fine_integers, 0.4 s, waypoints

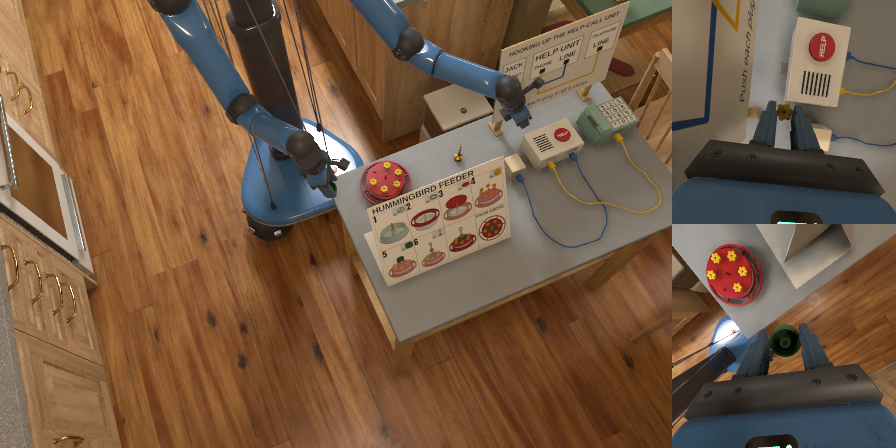R 567 17 247, 11 25 -96, 92 -40 0, 43. L 529 666 149, 0 42 -91, 100 -1 0, 23. Base. Camera 1340 -151 1690, -41 9 -91, 35 93 -7
56656,1667,24723,-24861,-16260,-3474,4257,52905,66645,14898,-19925,-19710,-4393,2307,0,0,0

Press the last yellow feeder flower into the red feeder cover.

56624,1658,24791,-24862,-16262,-3478,3269,52775,65273,16419,-20158,-19508,-4459,0,3,8,-4
